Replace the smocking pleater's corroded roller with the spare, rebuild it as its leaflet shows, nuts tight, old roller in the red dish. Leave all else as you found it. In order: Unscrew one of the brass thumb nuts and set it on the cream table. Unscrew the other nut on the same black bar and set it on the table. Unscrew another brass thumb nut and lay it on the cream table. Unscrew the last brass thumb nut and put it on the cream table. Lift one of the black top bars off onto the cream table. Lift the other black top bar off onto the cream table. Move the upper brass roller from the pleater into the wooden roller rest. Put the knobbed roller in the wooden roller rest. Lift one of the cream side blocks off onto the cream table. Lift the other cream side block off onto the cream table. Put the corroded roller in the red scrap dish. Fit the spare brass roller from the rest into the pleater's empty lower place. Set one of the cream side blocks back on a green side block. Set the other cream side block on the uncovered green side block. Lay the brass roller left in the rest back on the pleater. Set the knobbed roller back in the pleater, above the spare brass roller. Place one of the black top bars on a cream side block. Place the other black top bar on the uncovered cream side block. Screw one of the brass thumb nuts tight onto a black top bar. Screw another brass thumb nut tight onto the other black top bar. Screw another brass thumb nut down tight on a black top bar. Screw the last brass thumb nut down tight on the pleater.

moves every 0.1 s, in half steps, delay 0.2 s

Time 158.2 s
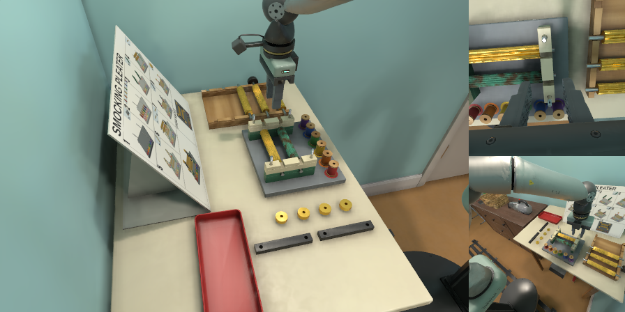C545 R522623415500600500477500597035e600533382

R501516502
R500532500
R498546501
R500554500
R500552500
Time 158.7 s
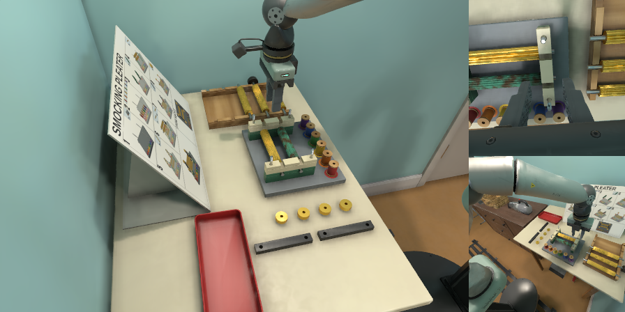C545 R522629415500600500478500597035e599535382

R500544500
R500532500
R500520500500500500489
R500510500
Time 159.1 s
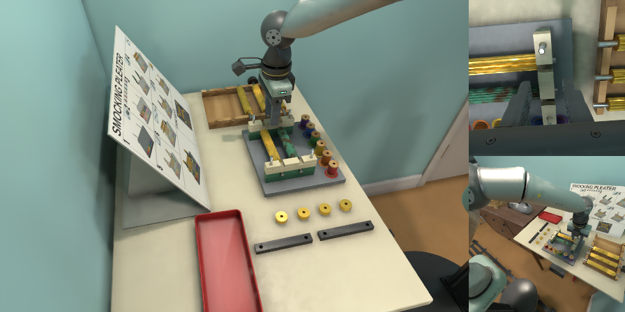C545 R522639415500600500478500597035e596538384

hold
hold
R500500500500500500476
hold
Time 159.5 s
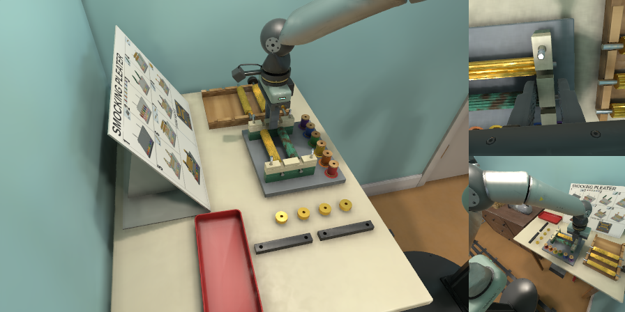C545 R522640415500600500478500597024e595538384

hold
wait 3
R500488500
R500474500
R500460500
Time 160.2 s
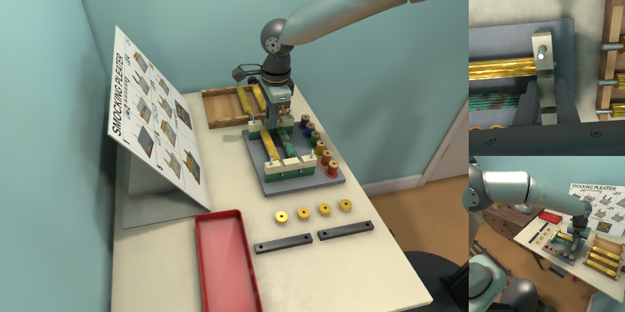C545 R522639415500600500478500597017e596538384

R500454500
R500450500
R500450496
R500452469
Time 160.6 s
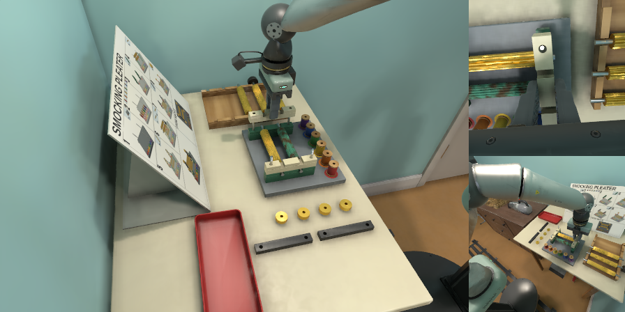C545 R522628415500600500478500597017e598535382

R503458438
R505474406
R505490388
R505500379
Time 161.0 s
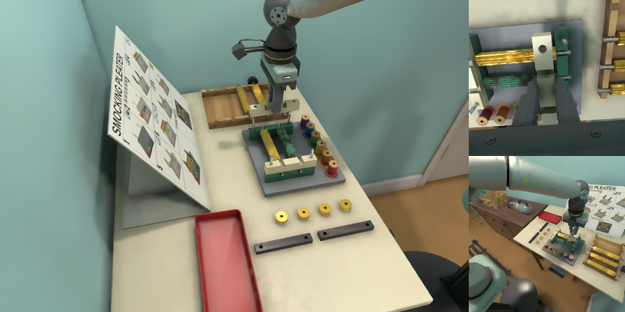C545 R523621403500600500478500597017e602529376

R505500376
R505502376e510484459
R505508376e507490461
R506518380
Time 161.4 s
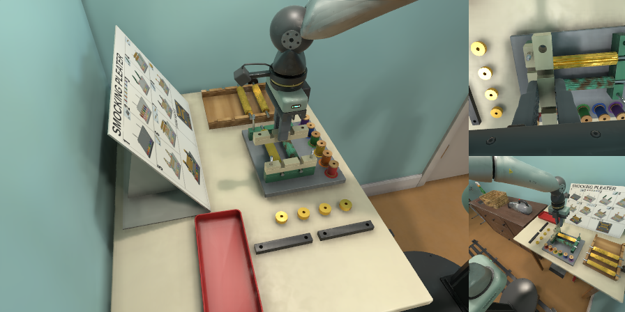C545 R524622372500600500478500597017e605525365

R504530381
R504540386
R504546386
R505548388
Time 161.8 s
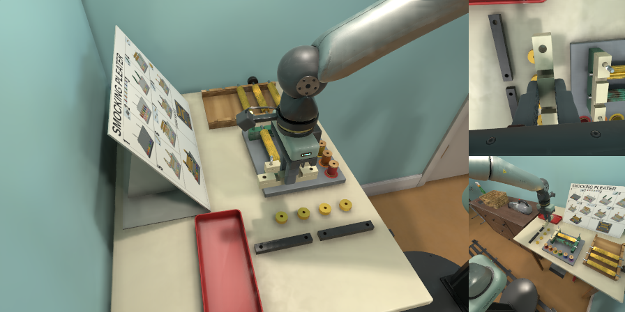C545 R525628349500600500478500597017e604525355

R504550390
R503556412
R503564438
R500560469
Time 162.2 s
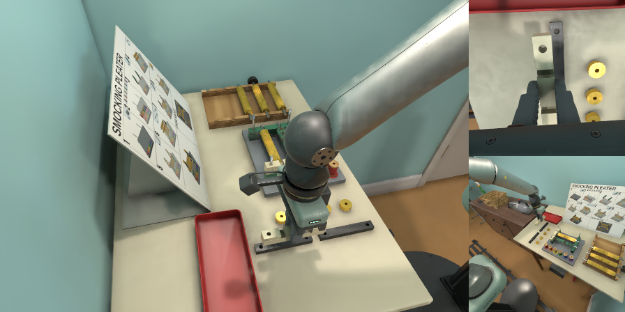C545 R526639326500600500478500597017e598530345

R499550491
R500536500
R500524500
R500510500
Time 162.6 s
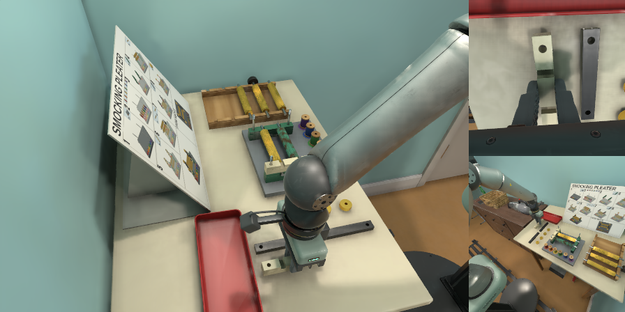C545 R526651322500600500478500597017e593535343

hold
hold
R501502502500500500517
hold
hold
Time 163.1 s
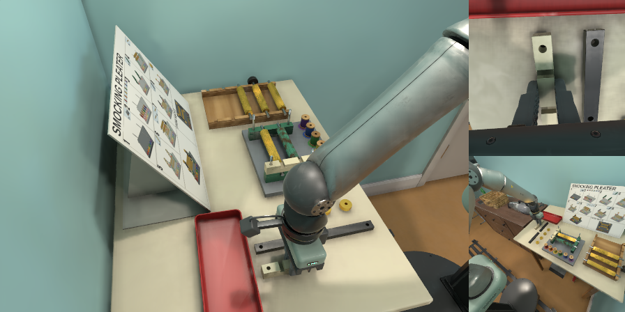C545 R526652322500600500478500597019e593536342

hold
R500488500
R499470498
R502452511
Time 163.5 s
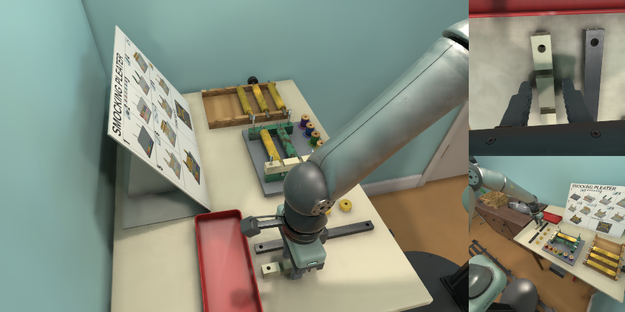C545 R526651323500600500478500597034e593535343

R503440533
R505438562
R507442589
R508448603
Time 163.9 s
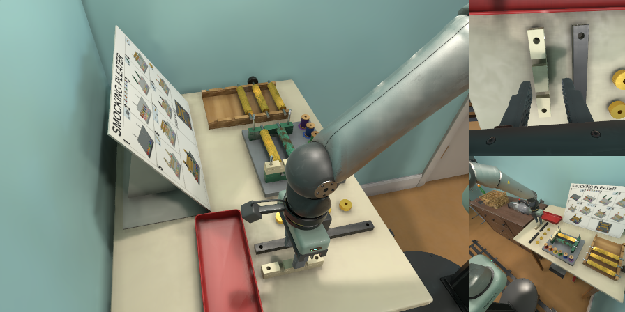C545 R526641327500600500478500597034e599529347

R510448606
R510452606
R510458610
R508468607
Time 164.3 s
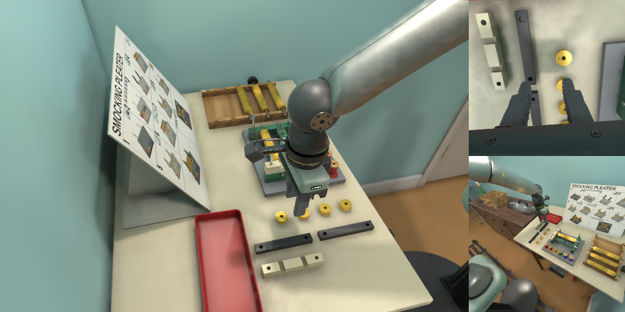C545 R528628353500600500478500597034e606523357

R507480601
R506490580
R505496555
R502498531
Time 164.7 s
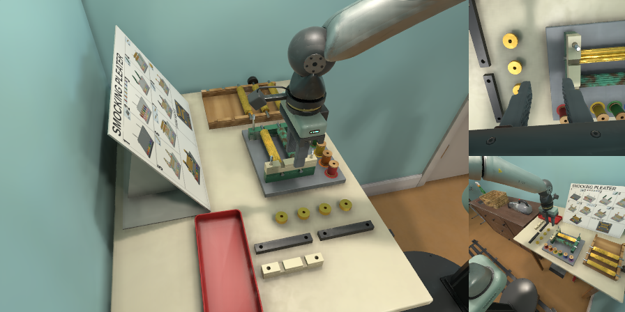C545 R530623372500600500478500597034e609522364

hold
R499500503
hold
hold
